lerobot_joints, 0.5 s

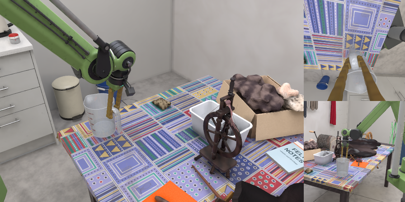R joints -50 27 140 14 93 76, 385 504 931, -24 11 -96, -43 -90 0, 18. Torso joints 266. Camera 694 -264 1494, -17 83 -53, 98 18 -2
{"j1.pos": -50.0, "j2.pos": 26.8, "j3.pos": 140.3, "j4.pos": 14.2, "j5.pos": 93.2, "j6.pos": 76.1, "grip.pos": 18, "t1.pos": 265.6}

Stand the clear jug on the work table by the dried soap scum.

{"j1.pos": -50.2, "j2.pos": 29.9, "j3.pos": 144.0, "j4.pos": 14.6, "j5.pos": 93.7, "j6.pos": 76.3, "grip.pos": 0, "t1.pos": 265.7}
